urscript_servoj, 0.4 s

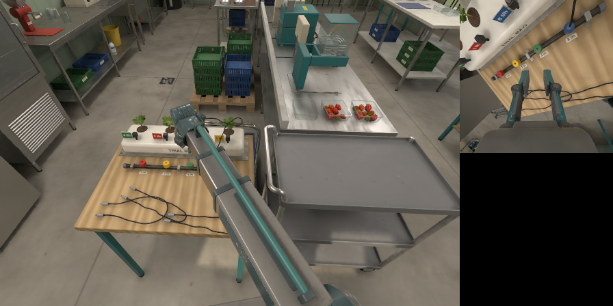R joints -20 95 97 79 -3 -75 63, 722 232 226, 34 7 -94, -63 -72 -28, 27. Torso joints 691. Base. Camera 35 158 882, 69 -11 -72, -15 -99 0
servoj([-0.3474, 1.6644, 0.097, 0.079, -0.0488, -1.3162, 1.1041])
rq_move(184)
set_torso([0.691])
set_base([0.000, 0.000, 0.0000])

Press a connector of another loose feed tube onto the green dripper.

servoj([-0.3063, 1.6307, 0.067, 0.049, 0.2752, -1.3537, 1.3958])
